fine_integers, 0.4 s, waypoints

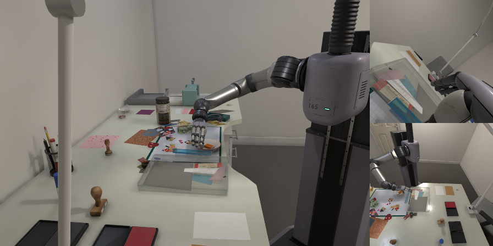R 357 -320 66, 35 34 -87, 63 60 49, 81, tips 13 -10 103, 18 88 105, 3 89 106, -10 90 102. Camera 950 381 487, -56 -76 -34, -79 61 -4
35678,-31963,6573,11301,26301,6870,8060,1279,-1028,10321,1769,8786,10466,285,8915,10562,-1024,9012,10214

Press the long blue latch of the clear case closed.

39198,-31588,6313,11285,26291,6873,8060,1275,-1075,10368,1768,8942,10454,291,8938,10558,-1016,9058,10218
